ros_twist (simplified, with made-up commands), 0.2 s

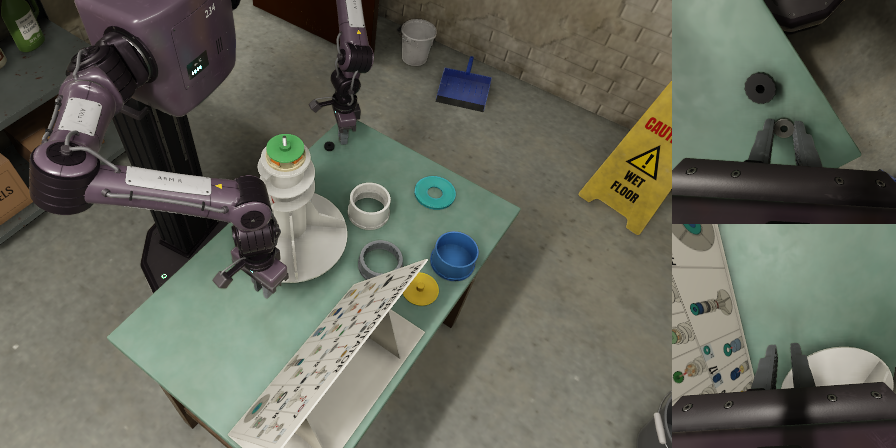R 468 -317 873, 0 0 -100, -99 17 0, 15. L 333 295 713, 0 0 -100, -65 76 0, 22. Base. Camera 856 -755 1915, -26 52 -82, 88 48 2

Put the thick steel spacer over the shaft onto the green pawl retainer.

right_twist: {linear: {x: 0.000, y: 0.000, z: 0.000}, angular: {x: 0.00, y: 0.00, z: 0.00}}
right_gripper: {position: 0.015}
left_twist: {linear: {x: 0.003, y: -0.012, z: 0.047}, angular: {x: 0.00, y: 0.01, z: -0.04}}
left_gripper: {position: 0.016}
cmd_vel: {linear: {x: 0.000, y: 0.000}, angular: {z: 0.00}}
